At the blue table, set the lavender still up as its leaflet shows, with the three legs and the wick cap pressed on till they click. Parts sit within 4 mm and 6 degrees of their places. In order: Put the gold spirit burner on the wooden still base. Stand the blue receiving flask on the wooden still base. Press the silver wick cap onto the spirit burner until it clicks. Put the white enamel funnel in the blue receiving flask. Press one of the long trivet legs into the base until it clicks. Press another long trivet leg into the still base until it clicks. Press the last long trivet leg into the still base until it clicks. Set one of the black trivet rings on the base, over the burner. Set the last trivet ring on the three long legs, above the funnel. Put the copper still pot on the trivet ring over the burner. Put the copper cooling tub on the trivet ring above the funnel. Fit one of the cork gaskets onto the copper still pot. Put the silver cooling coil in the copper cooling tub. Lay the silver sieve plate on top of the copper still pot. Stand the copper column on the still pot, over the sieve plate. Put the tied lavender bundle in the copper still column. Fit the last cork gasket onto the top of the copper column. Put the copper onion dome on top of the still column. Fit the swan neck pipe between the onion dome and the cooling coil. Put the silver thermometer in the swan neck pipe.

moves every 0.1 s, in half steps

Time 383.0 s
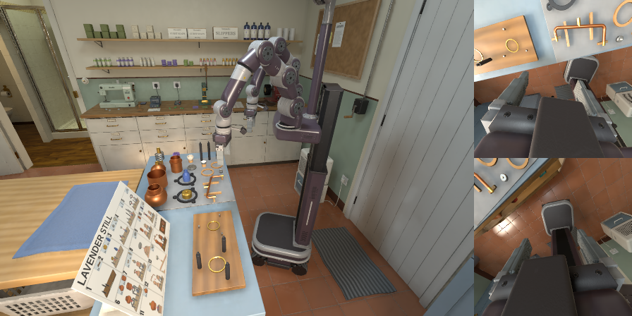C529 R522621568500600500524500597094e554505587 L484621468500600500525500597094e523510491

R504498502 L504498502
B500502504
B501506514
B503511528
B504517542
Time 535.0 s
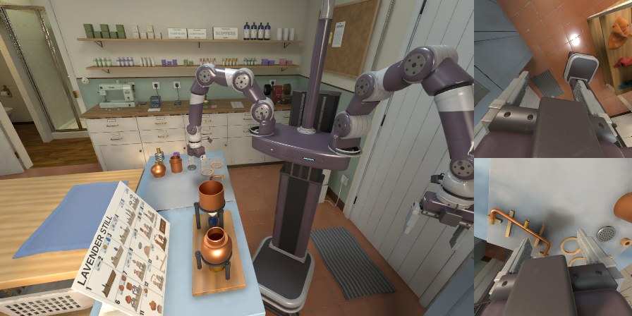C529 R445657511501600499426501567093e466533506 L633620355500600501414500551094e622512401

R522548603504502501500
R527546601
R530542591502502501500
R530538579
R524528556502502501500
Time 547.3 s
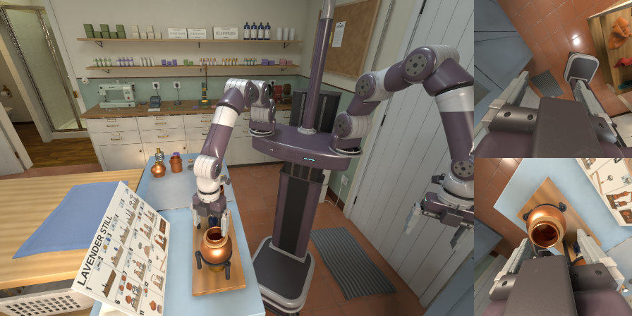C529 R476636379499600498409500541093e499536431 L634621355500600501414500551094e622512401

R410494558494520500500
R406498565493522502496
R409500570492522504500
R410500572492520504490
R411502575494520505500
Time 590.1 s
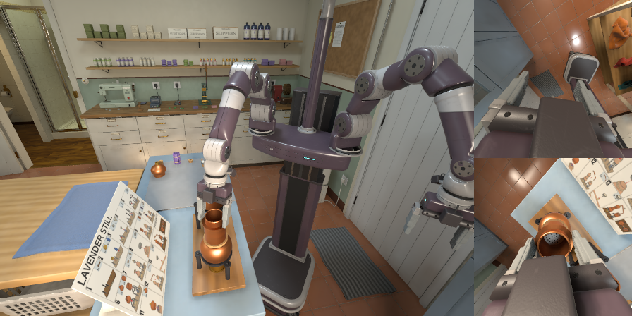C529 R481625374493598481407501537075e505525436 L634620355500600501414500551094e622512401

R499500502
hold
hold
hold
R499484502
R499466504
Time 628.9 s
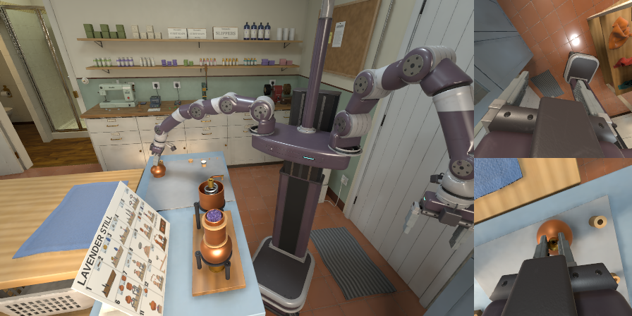C529 R377664530470595499497500600022e453575515 L633620355500600500414500551094e622512401

R503464497500498500500
R505446483500496500500
R512442462501494498500
R519444433500488500500
R527452408500484500500
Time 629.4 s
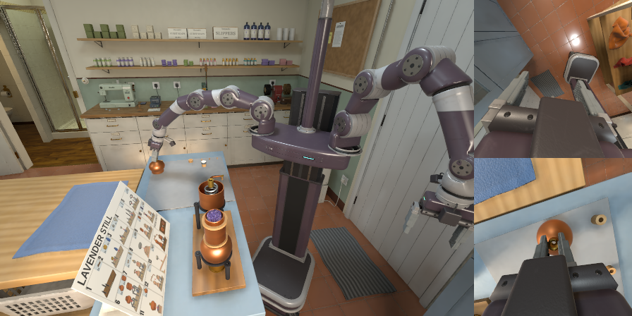C529 R379653522470595498492500600022e453560512 L633620355500600500414500551094e622512401

R533456395501482498500
R534458393501480498500
R536460394501480498500
R539460395500480500500
R541458396500482500500e517440447 Le500502500
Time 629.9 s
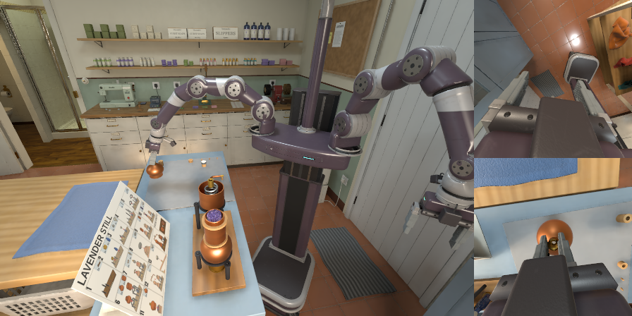C529 R387643495471595494475498597022e457543497 L633620355500600500414500551094e622512401

R543458396498482499500
R545460397499480497500
R549462398499480497500
R550460401500480500500
R552460401500482500500
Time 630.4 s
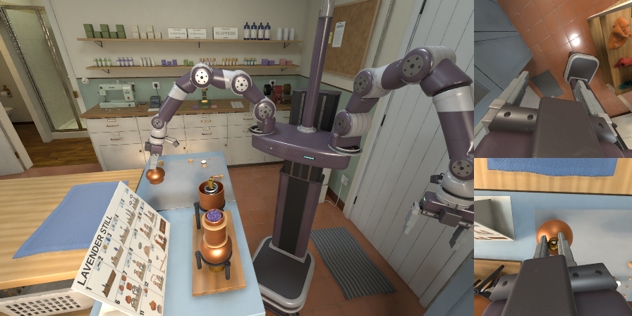C529 R399633469472596490459498591022e464530484 L633620355500600500414500551094e622512402

R552458401498482499500
R554460402498480499500
R558460403498480499500
R560460404499480497500
R561460406499480497500
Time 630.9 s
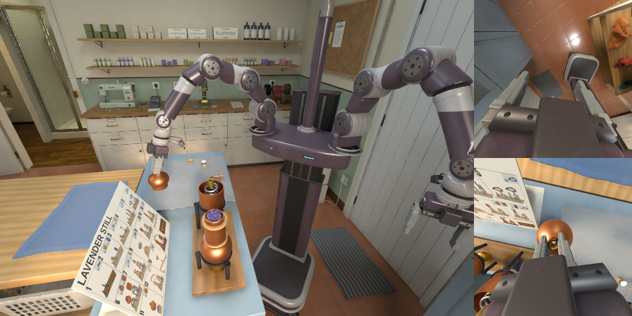C529 R413624444475596485445499583022e474521472 L633620355500600500414500551094e622512402

R563460407498480499500
R565460407498482499500
R567460408498482499500
R568460410498480499500
R569460413499480497500
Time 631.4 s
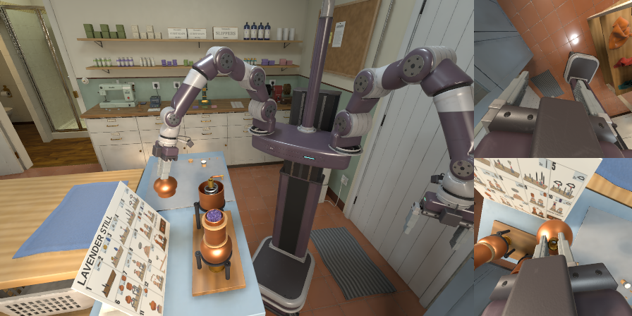C529 R430614420478596481432499573022e485514463 L633620355500600500414500551094e622512402

R571458413499480497500
R573458416498480499500
R575458417498480499500
R576458419498480499500
R580458420498480499500
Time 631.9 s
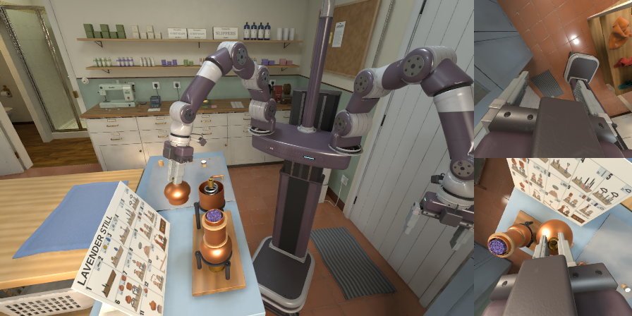C529 R448604398482596477420500560022e495511456 L634620355500600500414500551094e622512402

R579458422498480499500
R581458423498480499500
R580458425498480499500
R579458429498480499500
R577462434498480499500
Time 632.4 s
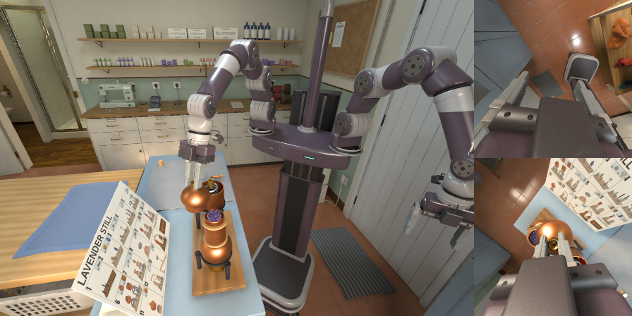C529 R469594379486596474411500545022e505509449 L634620355500600500414500551094e622512402

R564478449498484499500
R547496463498488499500
R527514479
R511520493
R501514503
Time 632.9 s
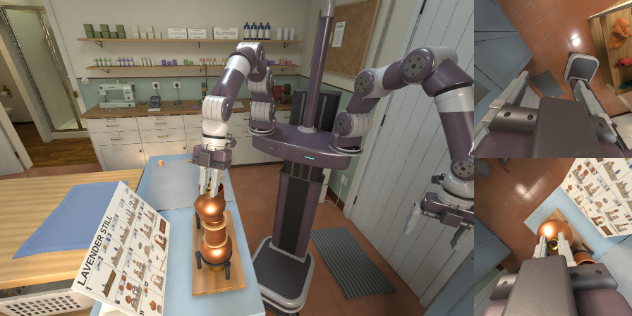C529 R480595370489595472407500537022e509512445 L634621355500600501414500551094e622512402

R499504504
hold
hold
hold
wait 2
R496498505
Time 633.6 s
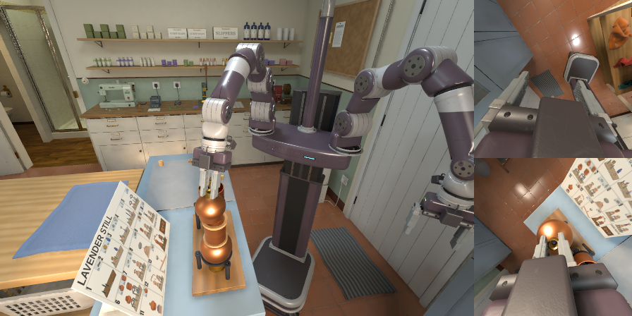C529 R480595370489595472407500537022e509512444 L634621355500600501414500551094e622512402

hold
hold
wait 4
R505500516e505504510 Le498508506
R510504528
R511510531
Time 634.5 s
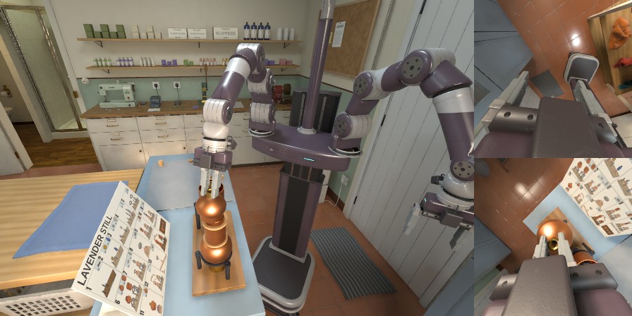C529 R480597372489595472407500537022e510512447 L634621355500600501414500551094e622513403

R509512524
R506520514
R501520504
R499520502
R499518504
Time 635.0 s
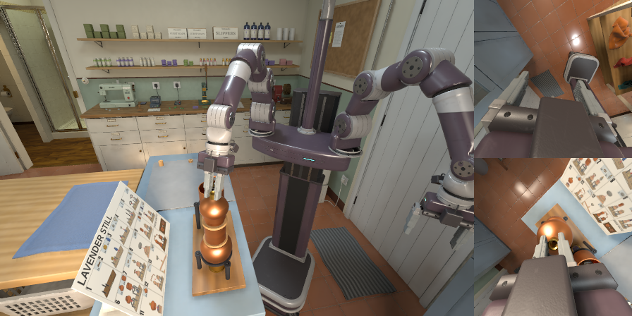C529 R482601375489595472407500537022e510512447 L634621355500600501414500551094e622513402

R501514504
R501510504
R501506504
hold
hold
